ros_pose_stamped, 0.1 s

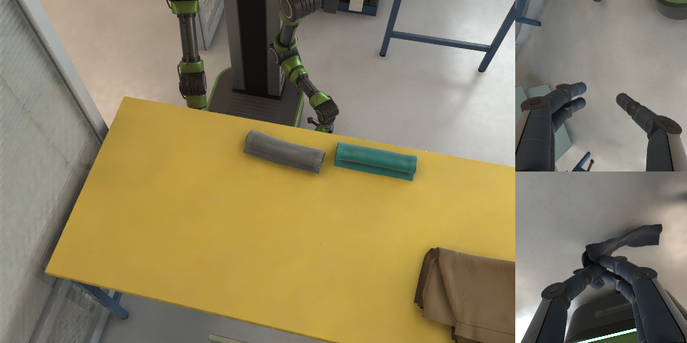R 475 -48 224, -1 -1 -100, -29 -96 1, 0, tips 0 -8 145, 12 6 147, -12 6 147. L 314 351 437, 49 -29 -82, -71 41 -57, 40, tips 0 29 145, 12 -28 147, -12 -28 147. Base. Camera 1448 435 2328, -45 -14 -88, -23 97 -3
right_pose: {position: {x: 0.4750, y: -0.0481, z: 0.2236}, orientation: {x: 0.989, y: -0.145, z: -0.003, w: 0.004}}
right_gripper: {position: 0.0000}
right_thumb: {thumb_x: 0.0000, thumb_y: -0.0075, thumb_z: 0.1454}
right_index: {index_x: 0.0115, index_y: 0.0063, index_z: 0.1472}
right_middle: {middle_x: -0.0115, middle_y: 0.0063, middle_z: 0.1467}
left_pose: {position: {x: 0.3142, y: 0.3507, z: 0.4368}, orientation: {x: -0.478, y: 0.825, z: -0.261, w: 0.148}}
left_gripper: {position: 0.0398}
left_thumb: {thumb_x: 0.0000, thumb_y: 0.0291, thumb_z: 0.1454}
left_index: {index_x: 0.0115, index_y: -0.0276, index_z: 0.1465}
left_middle: {middle_x: -0.0115, middle_y: -0.0280, middle_z: 0.1468}
base: {forward: 0.0000, left: 0.0000, turn_left: 0.000}

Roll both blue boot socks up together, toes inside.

right_pose: {position: {x: 0.4737, y: -0.0492, z: 0.2377}, orientation: {x: 0.989, y: -0.146, z: 0.001, w: 0.004}}
right_thumb: {thumb_x: 0.0000, thumb_y: 0.0090, thumb_z: 0.1371}
right_index: {index_x: 0.0115, index_y: -0.0080, index_z: 0.1406}
right_middle: {middle_x: -0.0115, middle_y: -0.0062, middle_z: 0.1412}
left_pose: {position: {x: 0.3138, y: 0.3510, z: 0.4497}, orientation: {x: -0.478, y: 0.825, z: -0.262, w: 0.149}}
left_gripper: {position: 0.0404}
left_thumb: {thumb_x: 0.0000, thumb_y: 0.0294, thumb_z: 0.1455}
left_index: {index_x: 0.0115, index_y: -0.0278, index_z: 0.1467}
left_middle: {middle_x: -0.0115, middle_y: -0.0283, middle_z: 0.1470}
base: {forward: -0.0002, left: 0.0001, turn_left: 0.000}
